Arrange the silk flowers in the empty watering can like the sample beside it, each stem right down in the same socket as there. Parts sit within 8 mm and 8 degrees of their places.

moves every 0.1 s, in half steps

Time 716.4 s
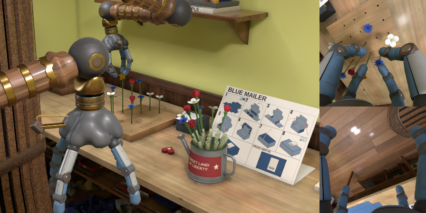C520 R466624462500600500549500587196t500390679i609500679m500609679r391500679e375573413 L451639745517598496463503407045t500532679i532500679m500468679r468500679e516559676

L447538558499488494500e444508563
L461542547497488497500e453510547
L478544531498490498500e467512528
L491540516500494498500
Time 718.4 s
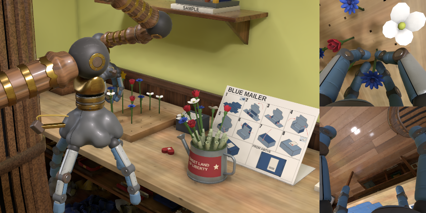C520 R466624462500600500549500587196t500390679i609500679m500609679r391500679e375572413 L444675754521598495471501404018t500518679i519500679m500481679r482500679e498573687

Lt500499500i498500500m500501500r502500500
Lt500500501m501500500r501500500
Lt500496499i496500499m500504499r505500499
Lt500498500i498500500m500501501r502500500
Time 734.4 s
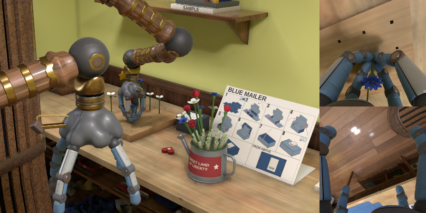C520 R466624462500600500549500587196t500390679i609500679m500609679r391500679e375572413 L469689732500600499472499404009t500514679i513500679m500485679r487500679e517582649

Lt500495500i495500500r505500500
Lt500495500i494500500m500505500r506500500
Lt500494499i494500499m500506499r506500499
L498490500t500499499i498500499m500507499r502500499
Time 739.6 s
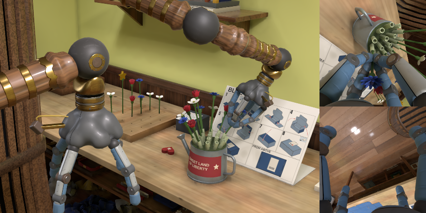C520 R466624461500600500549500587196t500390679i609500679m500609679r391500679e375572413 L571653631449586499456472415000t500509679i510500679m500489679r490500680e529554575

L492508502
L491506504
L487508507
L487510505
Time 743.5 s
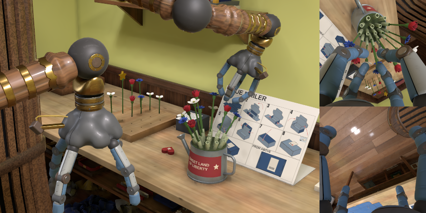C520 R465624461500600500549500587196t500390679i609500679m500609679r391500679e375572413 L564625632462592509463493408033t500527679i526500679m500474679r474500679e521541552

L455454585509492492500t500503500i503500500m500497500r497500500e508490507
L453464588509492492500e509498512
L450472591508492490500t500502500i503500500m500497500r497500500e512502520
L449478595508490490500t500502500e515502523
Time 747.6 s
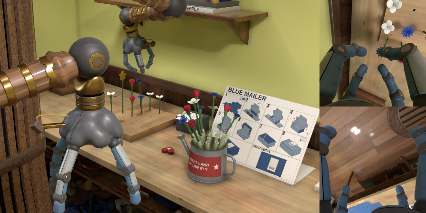C520 R466624462500600500549500587196t500390679i609500679m500609679r391500679e375572413 L477644791521594525526520405045t500532679i532500679m500468679r468500679e511553686

L498506498
L498514498502500498500
L498520498
L498522500
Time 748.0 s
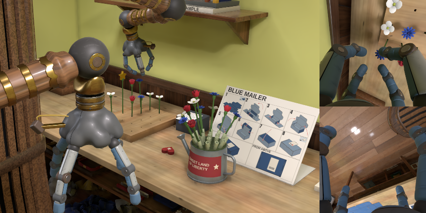C520 R466624462500600500549500587196t500390679i609500679m500609679r391500679e375572413 L477648791522594526526520405045t500532679i532500679m500468679r468500679e511555686

L498530498
L497538497e494516499
L498544498e491518498
L498548498t500497500i498500500m500503500r503500500e487522499
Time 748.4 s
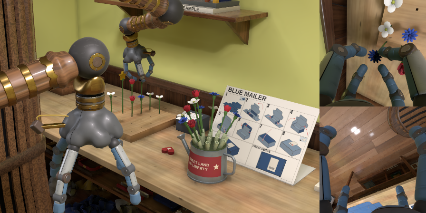C520 R466624462500600500549500587196t500390679i609500679m500609679r391500679e375572413 L477657791522594526526520405045t500532679i532500679m500468679r468500679e509559686

L497554497t500497499i497500499m500504499r504500499e485526499
L497556497t500494498i492500497m500508497r508500497e485530497
L499552496t500495500i496500500m500504500r504500500e485528497
L497548495t500494501i495500501m500506501r505500501e487526497
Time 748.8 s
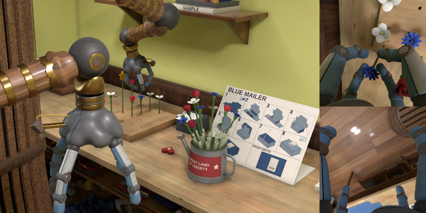C520 R466624462500600500549500587196t500390679i609500679m500609679r391500679e375572413 L477669790522594526526520405033t500526678i527500678m500474678r474500678e505564686

L497540497t500491501i492500502m500509502r509500502e487522499
L497532497t500495500i489500500m500510500r510500500e491516498
L498516498t500494500i495500500m500506500r506500500
Lt500499500m500502499r502500499
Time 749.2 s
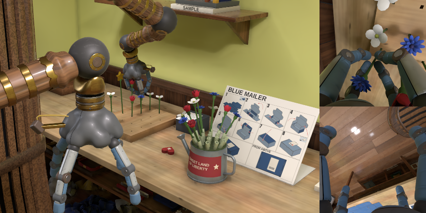C520 R466624462500600500549500587196t500390679i609500679m500609679r391500679e375572413 L477675790522594526526520405016t500518679i518500679m500483679r483500679e503568686

Lt500495498i496500497m500505497r506500497
Lt500497500i498500500m500503500r503500500
Lt500495501i496500501m500504501r504500501
Lt500497501r503500501
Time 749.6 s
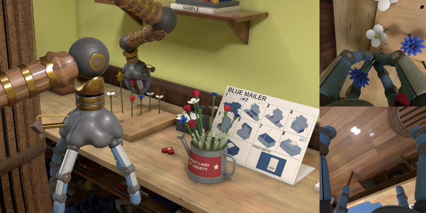C520 R466624462500600500549500587196t500390679i609500679m500609679r391500679e375572413 L477675790522594526526520405008t500514679i516500679m500486679r486500679e503568686

Lt500495500i495500500m500505500r505500500
Lt500494499i494500499m500506499r506500499
Lt500494499i494500499m500506499r506500499
Lt500498498i497500498m500503498r503500498
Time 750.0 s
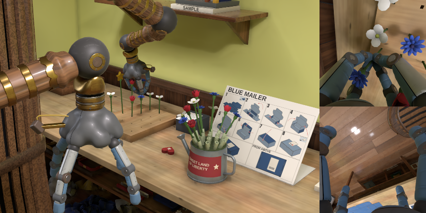C520 R466624462500600500549500587196t500390679i609500679m500609679r391500679e375572413 L477675790522594526526520405002t500510680i513500680m500488680r489500680e503568686

Lt500496497i493500496m500508495r507500496
Lt500492495i489500493m500512492r511500493
Lt500491495i487500492m500513492r512500492
L498496498r512500493
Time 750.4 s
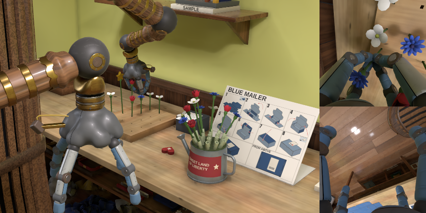C520 R466624462500600500549500587196t500390679i609500679m500609679r391500679e375572413 L477675790522594526526520405000t500510679i512500679m500490679r491500678e503568686

L498488498
L498480500
L498468500
L496460499
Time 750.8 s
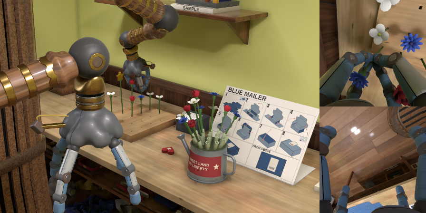C520 R466624462500600500549500587196t500390679i609500679m500609679r391500679e375572413 L477670790522594526526520405000t500510679i511500678m500490679r491500678e504566685

L498456498
L498458498e514478499
L498474500e509482502
Li490499494
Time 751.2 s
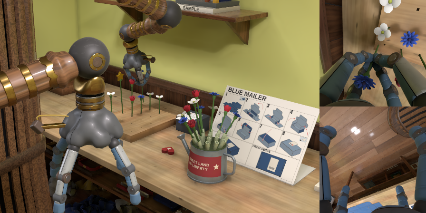C520 R466624462500600500549500587196t500390679i609500679m500609679r391500679e375572413 L477663790522594526526520405000t500510679i511500678m500490678r491500679e507562685

L496500499
hold
hold
hold
L499474496501502504500
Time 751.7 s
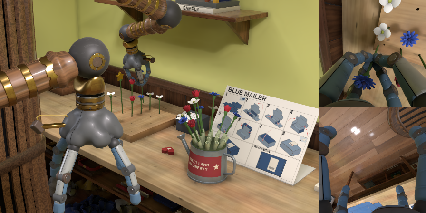C520 R466624462500600500549500587196t500390679i609500679m500609679r391500679e375572413 L477663790522594526525520405000t500510679i511500678m500490678r491500679e507562685

L502446491501502506500
L513426475502502508500e546468466
L524420458502502508500e558464449
L533424444502502508500m501511493r511501493e562468436
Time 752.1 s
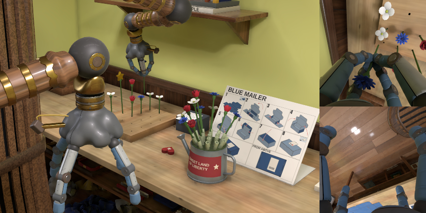C520 R466624462500600500549500587196t500390679i609500679m500609679r391500679e375572413 L481647783517595528523523405000t500510679i511500678m500490678r491500679e516556678

L539432434500504508500e560472428
L546440427498504509500e556476420
L548446420495504507500e553476415
L551454415495504507500e550474409
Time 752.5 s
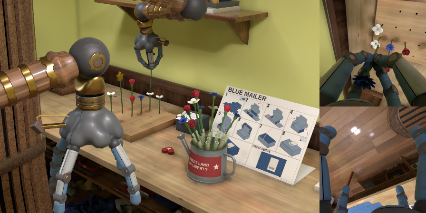C520 R466624462500600500549500587196t500390679i609500679m500609679r391500679e375572413 L491635767512596526519524405000t500510679i511500678m500490678r491500678e529551661

L553458415495502507500e545474406
L557462412495504507500e539474406
L557464412493504506500e535474405
L558468410493504506500e528474404
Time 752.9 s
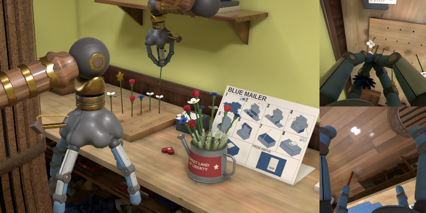C520 R466624462500600500549500587196t500390679i609500679m500609679r391500679e375572413 L504626748508597523515522404000t500510679i511500678m500490678r491500678e538545640

L556470410493504506500t500491495m502511494r511501494e524474401
L558470410493504506500e517474400
L558472410493504506500e512474403
L559474412493504506500e508474402
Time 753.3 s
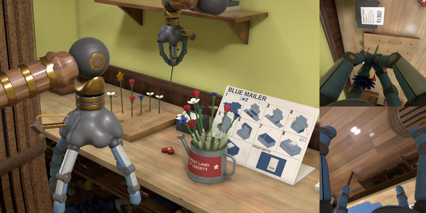C520 R466624462500600500549500587196t500390679i609500679m500609679r391500679e375572413 L517620728505598519512519402000t500509679i511500678m500490678r491500678e542540618

L559474412493504506500e503474401
L556474410493504504500e498472406
L556476410493504504500e494474405
L557478412493504506500e489476412
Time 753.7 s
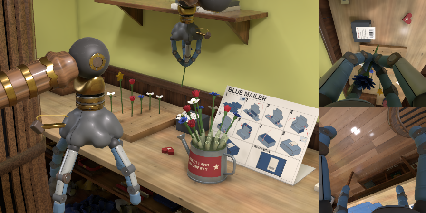C520 R466624461500600500549500587196t500390679i609500679m500609679r391500679e375572413 L530615708502599515508515401000t500509679i511500678m501490678r491500678e541534598

L559478412493504506500e485478413
L558480410493504504500e483476420
L556484410493504504500e480478425
L556484410493504504500e478476425
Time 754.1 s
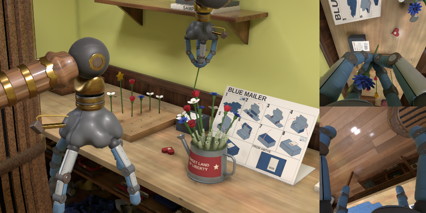C520 R466624461500600500549500587196t500390679i609500679m500609679r391500679e375572413 L543611688499599511505511401000t500509679i511500678m501490678r491500678e538529580

L556488408493506504500e477478431
L556492408493506504500e473486432
L556494408493504506500e472488438
L552500407493504506500e474486446
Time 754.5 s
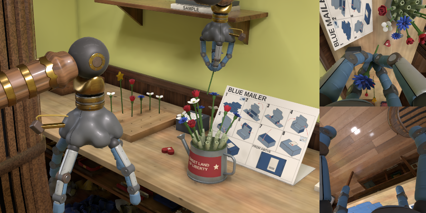C520 R466624461500600500549500587196t500390679i609500679m500609679r391500679e375572413 L556610667495600506501506400000t500509679i511500678m501490678r491500678e532525565

L548508408493504506500e472494447
L544516409493506506500e474502456
L538528412493506506500e475506460
L529544416493504506500e476514464
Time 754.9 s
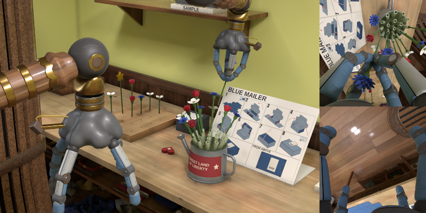C520 R466624461500600500549500587196t500390679i609500679m500609679r391500679e375572413 L565615646491600502497502400000t500509679i511500678m501490678r491500678e526525555

L522554420493506506500
L510566432495506507500
L499572449495504507500
L491566469497504505500e491532496
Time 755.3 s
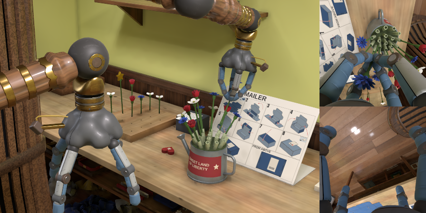C520 R466624461500600500549500587196t500390679i609500679m500609679r391500679e375572413 L567630632485599500493499400000t500509679i511500678m501490678r491500678e521532550

L489550486497502503500
L493526497
hold
L498498502500502500500
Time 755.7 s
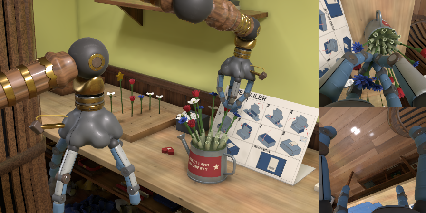C520 R465624461500600500549500587196t500390679i609500679m500609679r391500679e375572413 L566635631484599499492498400000t500509679i511500678m501490678r491500678e521535550

hold
hold
L500500502502500500500
L502502502
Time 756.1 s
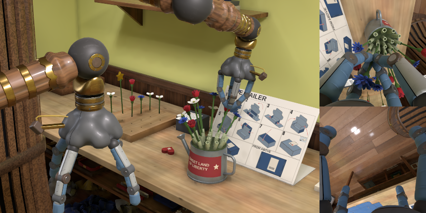C520 R466624461500600500549500587196t500390679i609500679m500609679r391500679e375572413 L566635631484599500492499400000t500509679i511500678m501490678r491500678e520535549

L500504502502500502500
L497508503
L496512501
L494514501i490498495m500511494
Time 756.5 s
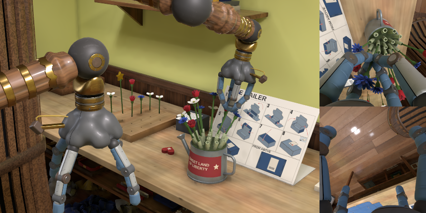C520 R466624461500600500549500587196t500390679i609500679m500609679r391500679e375572413 L566637631483599501492500400000t500509679i511500678m501490678r491500678e520537549

L494512501
L492508502
L485506499
L479506498
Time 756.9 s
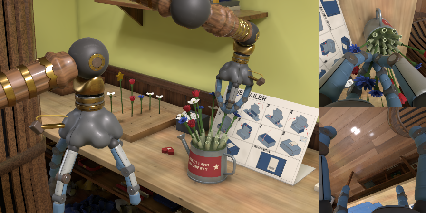C520 R466624461500600500549500587196t500390679i609500679m500609679r391500679e375572413 L564639631483599501492500400000t500509678i511500678m500490678r491500679e519539549

L479508496
L481512498
L485514499
L490514500
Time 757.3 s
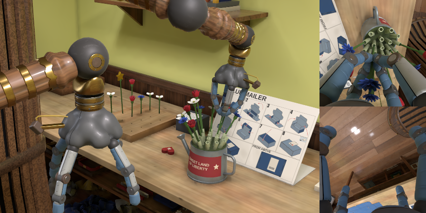C520 R465624461500600500549500587196t500390679i609500679m500609679r391500679e375572413 L560642630483599501492500400000t500509678i511499678m500490678r491500679e517540547

L494510501
Le502498502
hold
hold
